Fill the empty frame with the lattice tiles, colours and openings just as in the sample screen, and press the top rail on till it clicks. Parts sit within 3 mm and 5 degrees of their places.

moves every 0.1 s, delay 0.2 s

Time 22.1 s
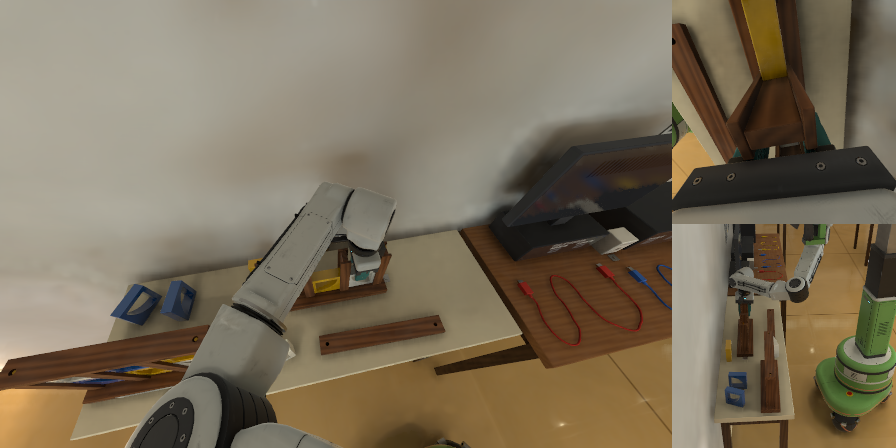C552 R517628319499600505481495598038e475562245 E480553

hold
R500490500
R500479500e495487502
R500466500e493482503
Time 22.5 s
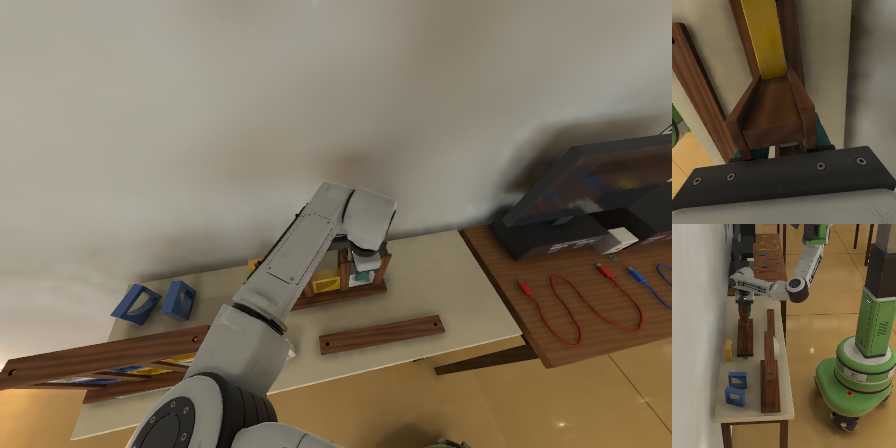C552 R517627319499600505481495598038e475561246 E480553

R500457500e492478504
R500452499e492475505
R500450498500500500503
R501452493
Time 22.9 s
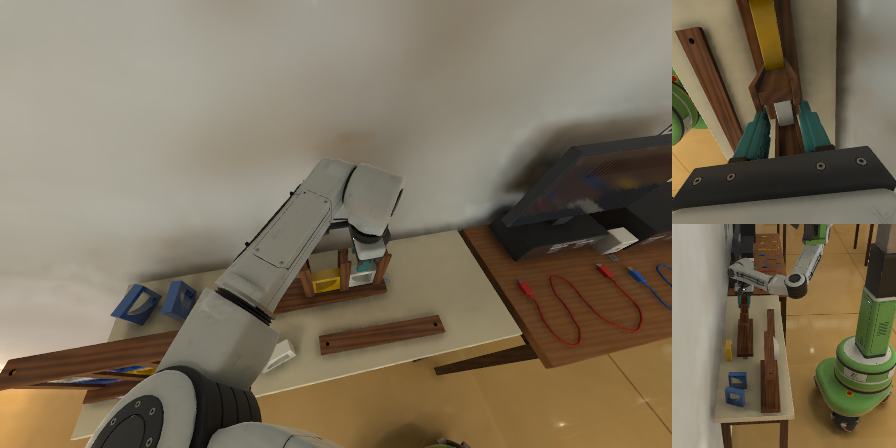C552 R517608319499600505481495598038e472553247 E480553

R503456488500500500504
R503466488
R502477491
R501488495
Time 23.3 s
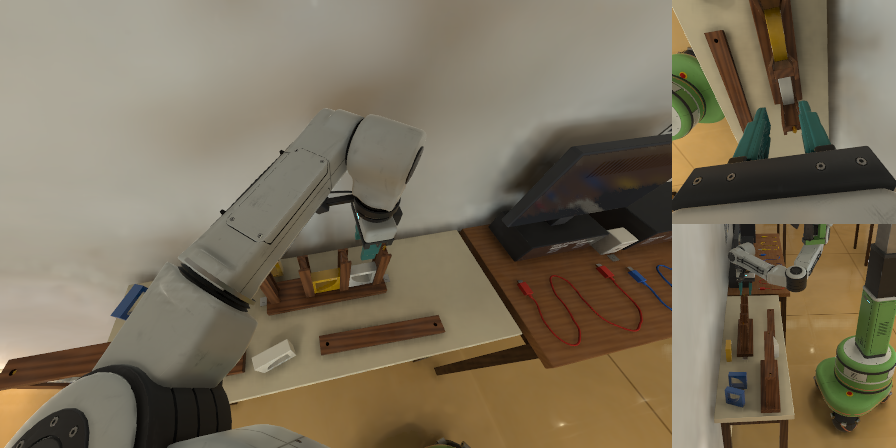C552 R518593315499600506481494598042e469544247 E480553

hold
R500500500
hold
hold
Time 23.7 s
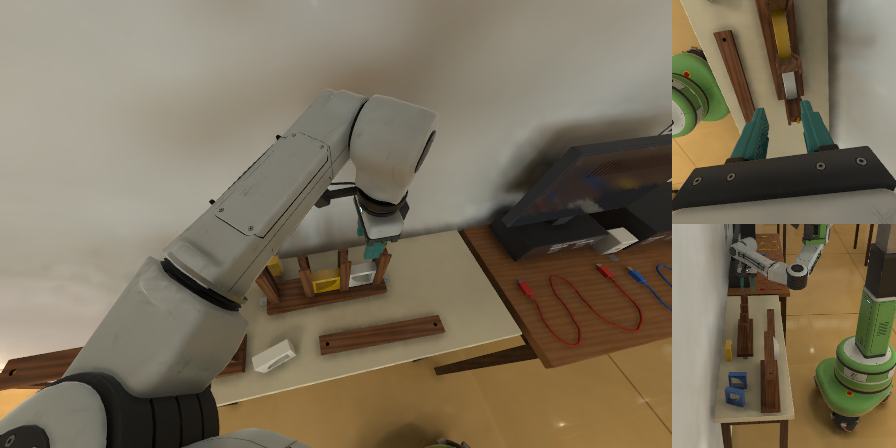C552 R518590314499600505481495598042e469543246 E480553

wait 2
B500502502
B501509507
B503519514
B504529521
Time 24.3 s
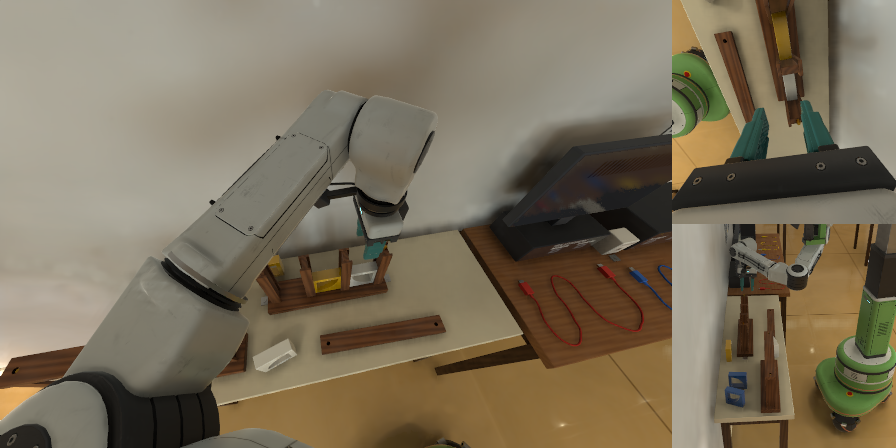C552 R518590314499600505481495598042e468543246 E480553

B504538528
B504545533
B505551538
B506555541
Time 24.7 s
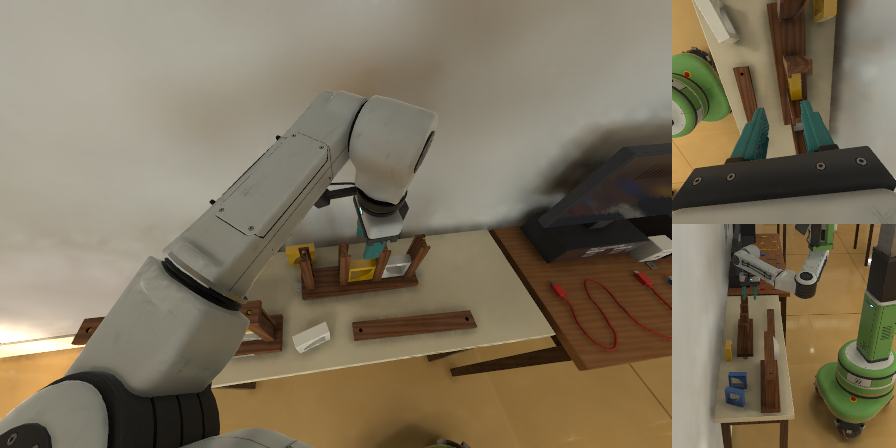C552 R518590314499600505481495598042e469543246 E480553

B506557542
B506558543
B505556542
B505552539
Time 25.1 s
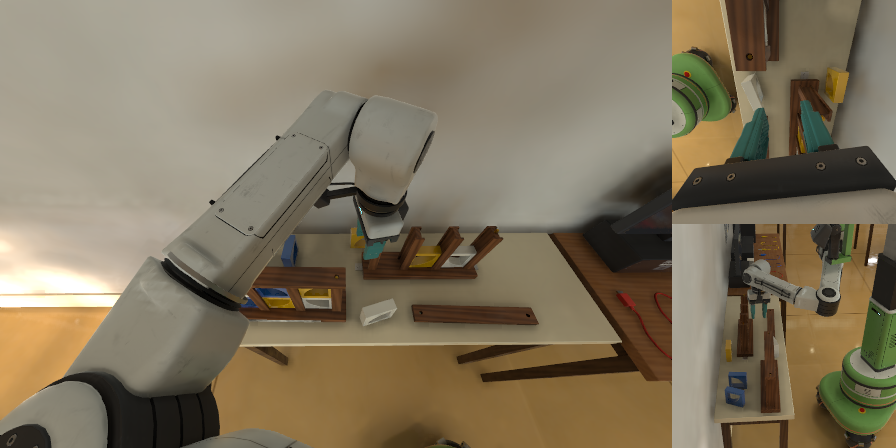C552 R518590314499600505481495598042e474543249 E480553

B505546534
B505539529
B504531523
B502521515
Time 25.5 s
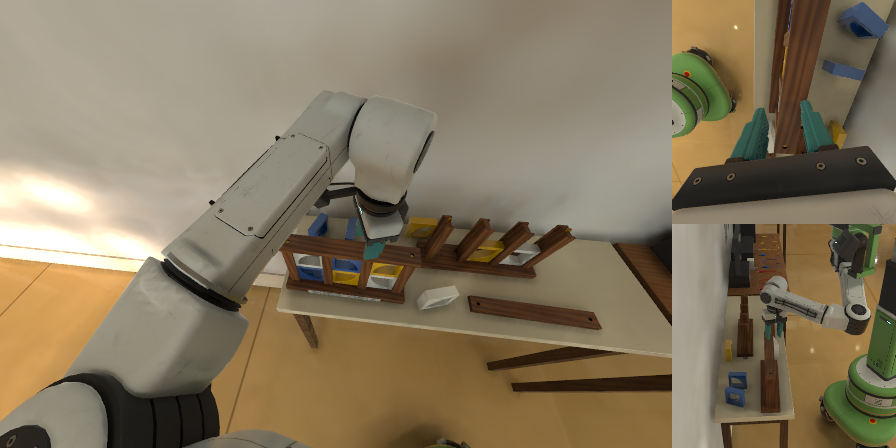C552 R518590314499600505481495598042e471543247 E480553

B501510508
hold
hold
hold
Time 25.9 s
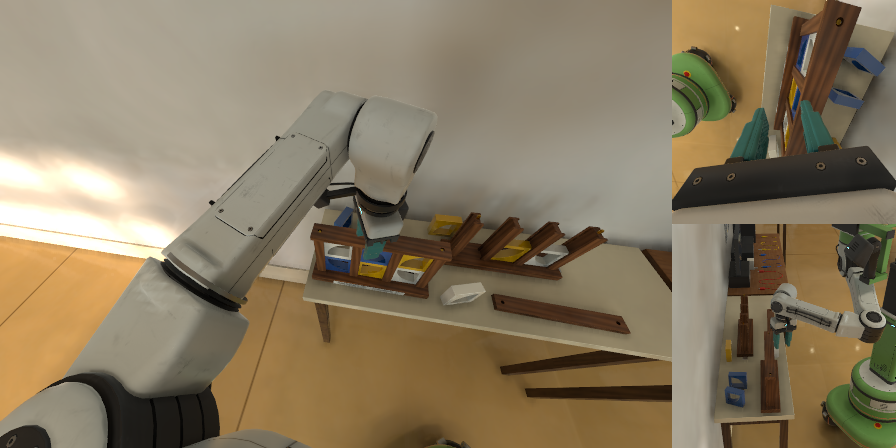C552 R518590314499600505481495598042e469543246 E480553

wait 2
E496499
E476493
E445484
E412474
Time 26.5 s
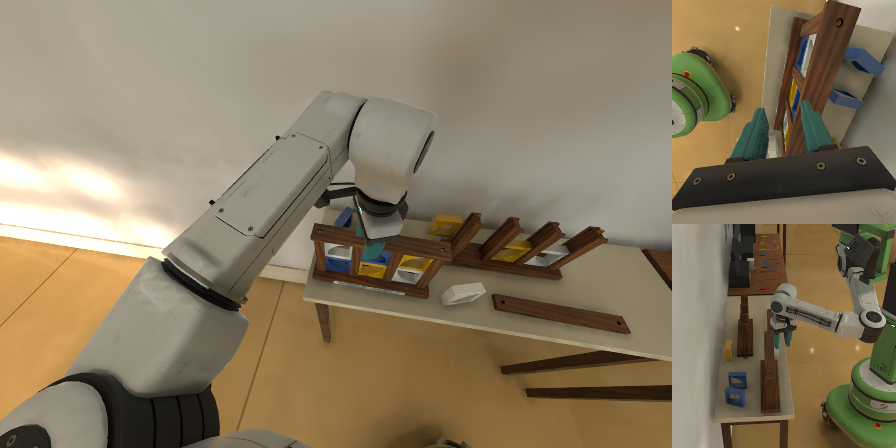C552 R516590314499600505479495598042e469543245 E478553

E390467
E385465
E398470
E429479
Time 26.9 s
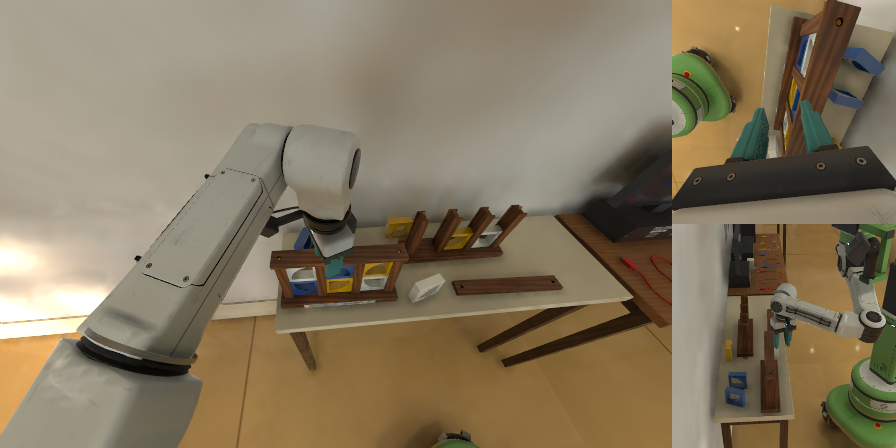C545 R488591312497600504446495584042e468544231 E458547

hold
hold
hold
hold
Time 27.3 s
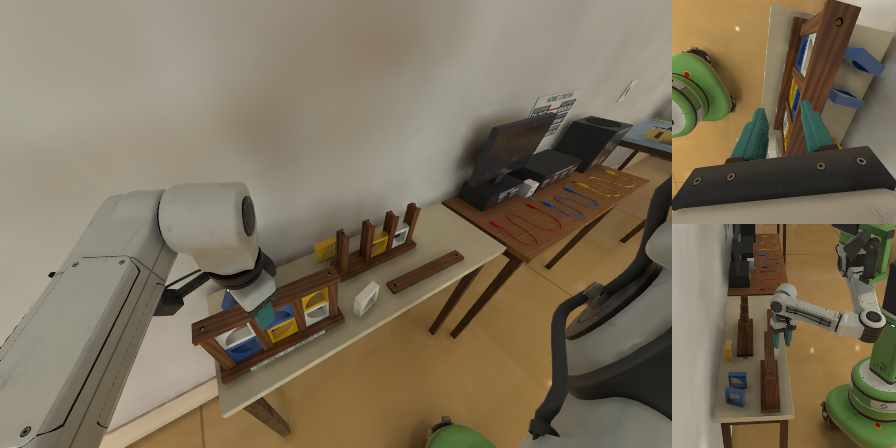C540 R466593303496600503424495564042e470546219 E441541

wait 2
R499500501
R493500506
R485500513
R473501523
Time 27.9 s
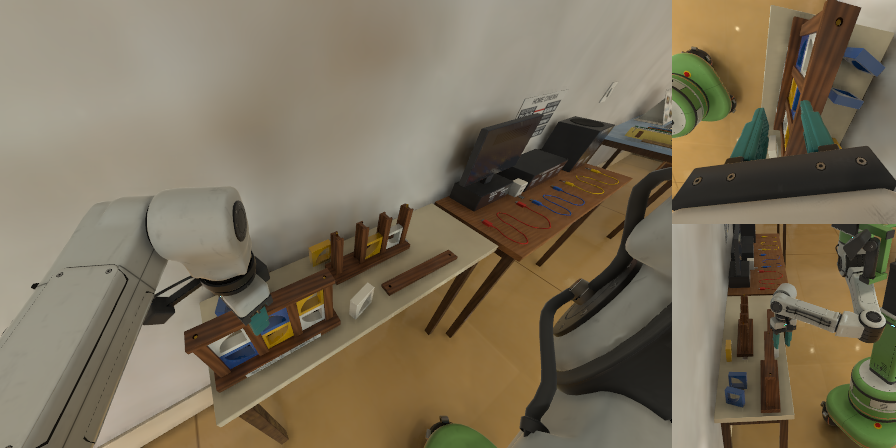C540 R464593303496600503423495564042e470546220 E440541

R463503531
R457507536500498500500
R455512538500493500500e486498542
R456518538500481500500e488501546
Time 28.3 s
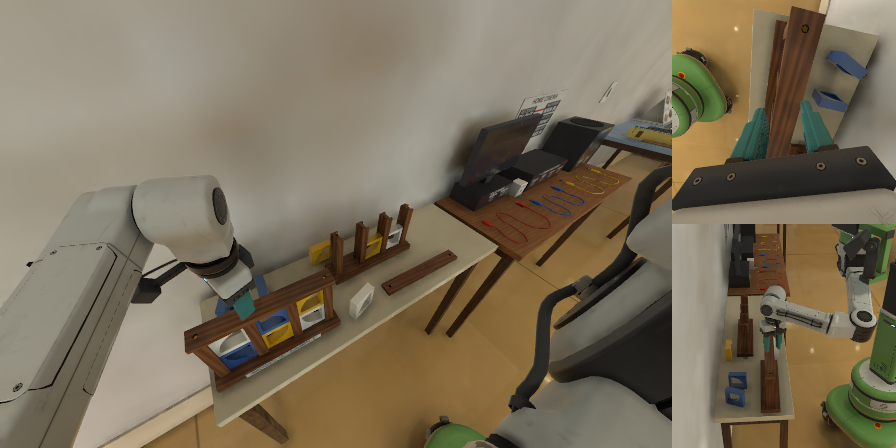C540 R450594315497600503422495563042e465545232 E440541

R457524536499468499500e492507546
R462533532499460499500e496514546
R466541528499459499500e500518543
R475546521500464499500e503521536
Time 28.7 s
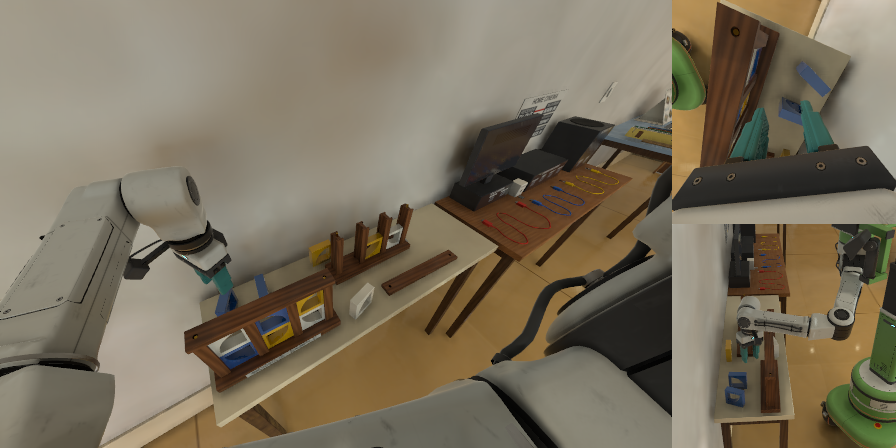C540 R433604330498600500404498529042e461548252 E440541

R484546514500471499500e506522526
R492538507500482500500e506518515
R496527503e504511508
R498513501e503506501
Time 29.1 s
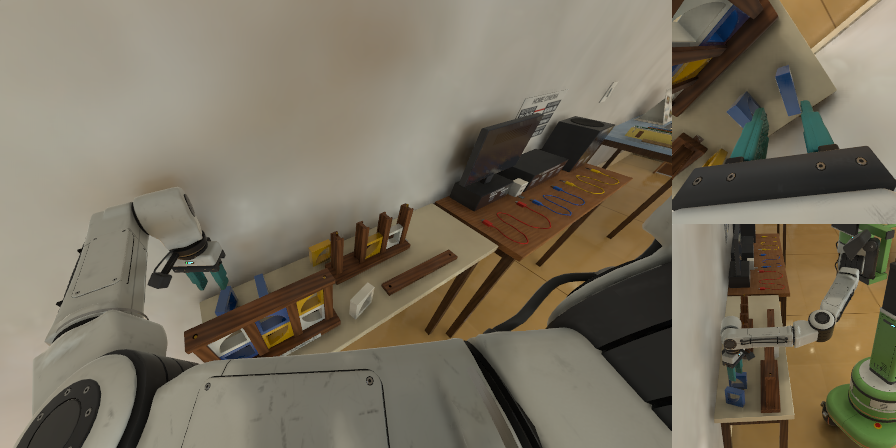C540 R426621336501600499401501490042e463556264 E440541

R500504500
hold
hold
R500500500
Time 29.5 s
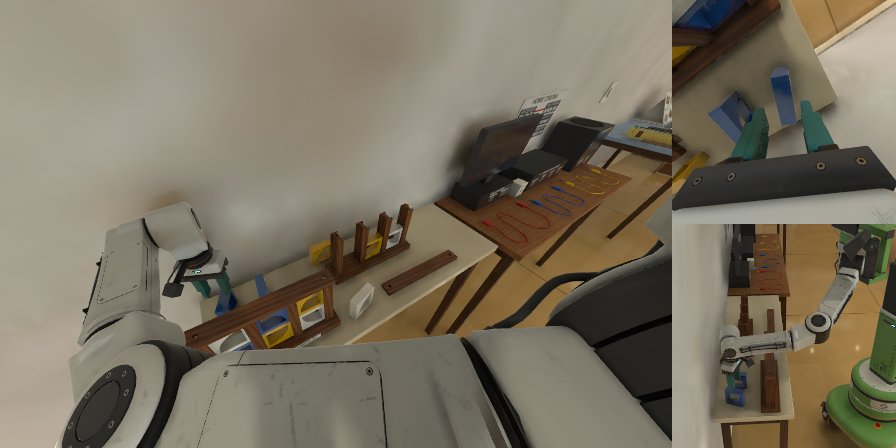C540 R425626337500600499401500487042e464558264 E440541

R500503500
R500508499
R500515498500499500500
R500522498
R500523499
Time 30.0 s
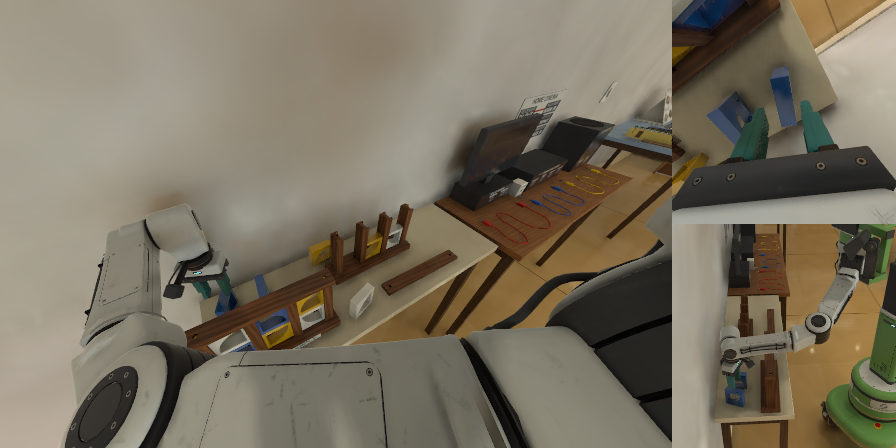C540 R425628336500600500401500487042e464559265 E440541

R500518499
R500510499
hold
hold
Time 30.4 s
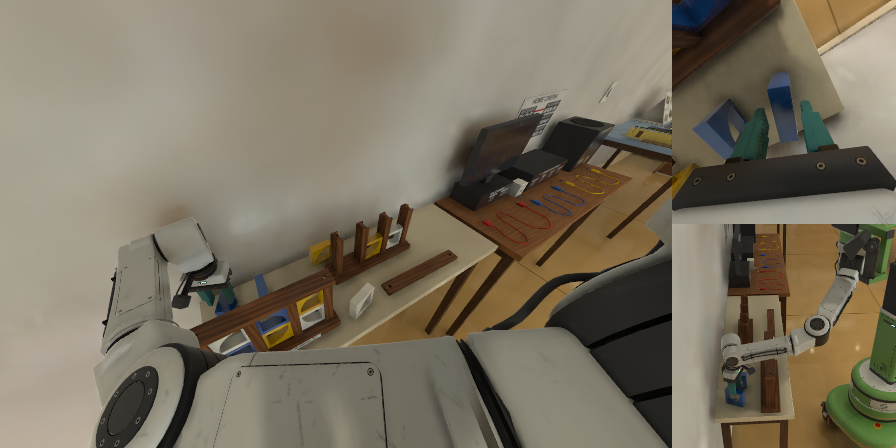C540 R425636336500600499401500486042e466563266 E440541

R500499500500500500460
R500500500500500500460
R500500500500500500460
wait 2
R500500500500500500467
